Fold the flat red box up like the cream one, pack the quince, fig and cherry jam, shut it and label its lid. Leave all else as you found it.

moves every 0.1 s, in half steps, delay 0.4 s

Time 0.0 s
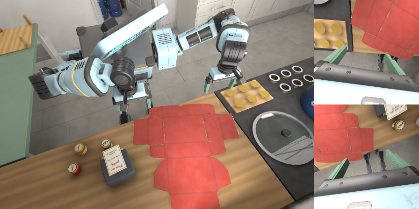C556 R469646343500600500402500480110e395609351 L563655373500600500402500480110e578617447

hold
R500496500 L500496500
R500486500e504504493 L500486500e497482503
R500474503e505500491 L499474502e495466506
R499466502e505488494 L500466500e492454506
R500458500e507480498 L502458501e492450506
R502446501498500499500e509472502 L500446500498500499500e490444505
R500448500e507470504 L500448500e490446505
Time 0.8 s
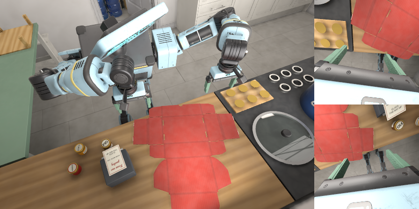C556 R469643343500600500402500480110e395610351 L563652373500600500402500480110e578615447

R500456500e506470502 L499456502e492452503
R500460500e506470502 L500460500e495456503
R500462500e505468504 L500462500e496456502
R500460500e505466504 L500460500e495454503
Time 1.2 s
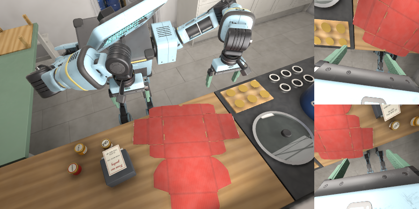C556 R469633343501600500402501480110e397605350 L563642373501600499402501480110e576604448

R499460502e503466505 L500460500e495454503
R499460502e503466505 L500460500e495454503
R500462500e503466505 L500462500e496454505
R502458501497500500500e503462508 L500458500e495452506
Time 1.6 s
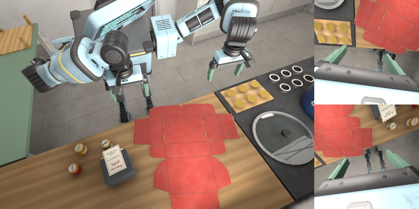C556 R469624343501600500402501480110e398599351 L563633373501600500402501480110e574594449

R502458501e503462508 L500458500e495452506
R500458500500500500500e503462508 L500460503e495450506
R500458500e502460510 L502458501e492448506
R500460500e502462513 L501460498e493450505
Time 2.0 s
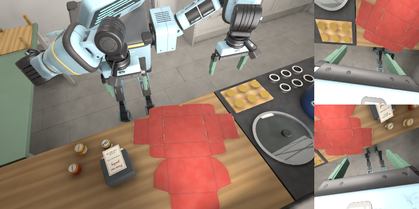C556 R469615343501600499402501480110e398591352 L563624373501600499402501480110e573583449

R500464500e504464511 L500464500e495452503
R501466498e502464513 L498466499e492448503
R500478497e501470511 L500476497e493450502
R500492497503500500500e502484507 L501490498502500501500e496466499
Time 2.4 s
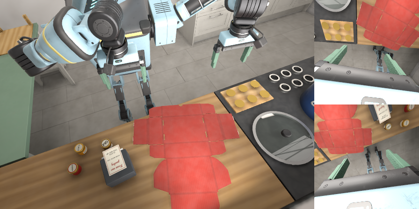C556 R469605343501600499402501480110e399582354 L563614374501600499402501480110e572572450

R501502496e502498501 L501500496
R501508496502500501500 L501506498
hold
hold
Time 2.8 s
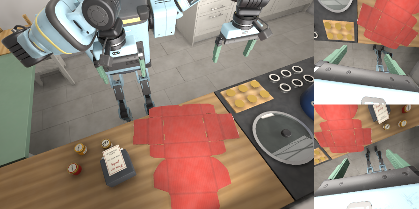C556 R469599343501600499402501480110e399575357 L563608373501600499402501480110e570561450

L499496502
hold
B500503500
B499508501
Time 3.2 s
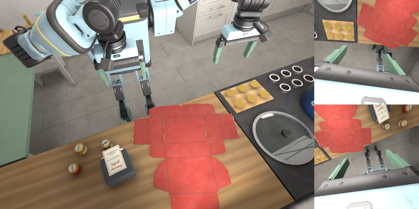C556 R469600342500600500402500480110e400575357 L563609373500600500402500480110e570559450

B498514502
B498519503
B497524504
B497527504
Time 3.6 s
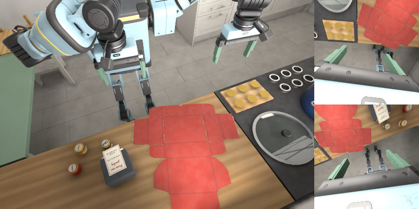C556 R469600342500600500402501480110e400575357 L563608373500600500402500480110e570559450

B497531504
B496533504
B496535505
B496536505
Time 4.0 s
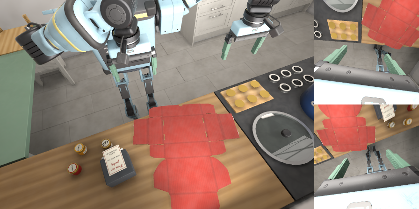C556 R479600346500600500402500479110e408575359 L573608377500600500402500479110e578559453

B496536505
B496535505
B496533505
B496530505
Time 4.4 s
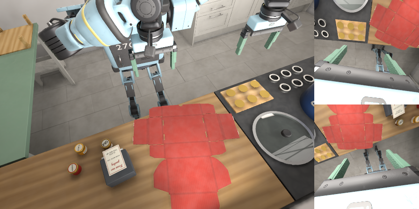C556 R495600351500600500402500478110e423575364 L588608384500600500403500477110e591559460

R497498500 B496527504
B497523503
B498519502
B499515502
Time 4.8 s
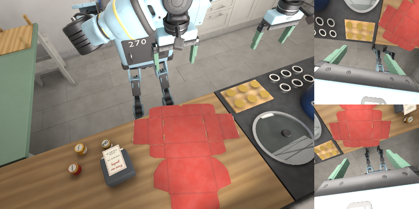C556 R512600357500600500403500476110e440575368 L604609391500600500403500476110e606559467

B499510502
hold
hold
hold
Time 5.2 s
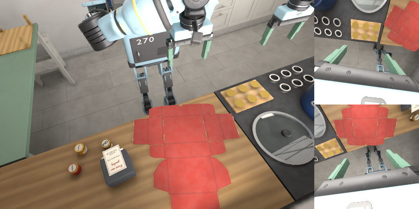C556 R522599361500600500403500476110e451574372 L614608396500600500403500475110e616559472

hold
hold
hold
hold
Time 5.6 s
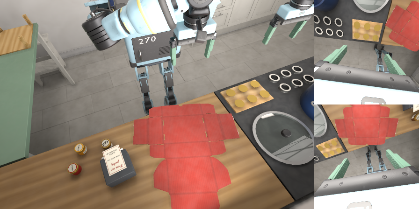C556 R523599362500600500403500475110e453574373 L616608397500600500403500475110e618559474

hold
hold
R502500501
R505502504503500497500
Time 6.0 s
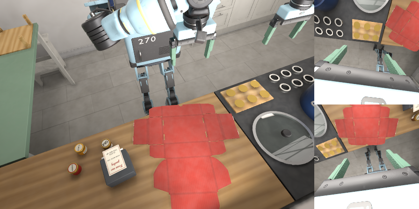C556 R523599361500600500403500475110e453574373 L616608397500600500403500475110e618559474

R510504506505500494500
R515506510507502492500
R522508517509504489500e498502499
R528510522512504486500e497504497
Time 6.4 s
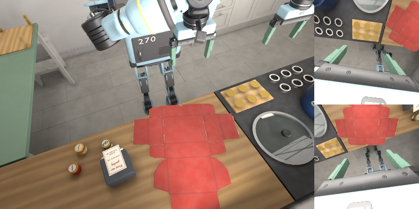C556 R523600362501600500403501475110e453574373 L616608397500600500403500475110e618559474

R532508525514504483500e495506496
R536508529519506482500e497512495
R541502535521508479500e494512495
R545504539525510477500e495514493
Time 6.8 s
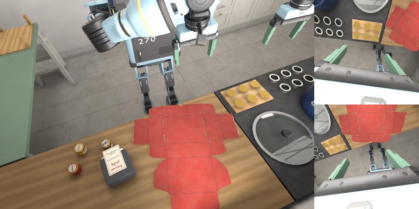C556 R527601365508600506403509477110e453576372 L616608397500600500403500475110e618559474

R547496543529512475500e492512493
R550494546535514475500e494518492
R550486549538516475500e494518492
R550478549541518474500e494516492
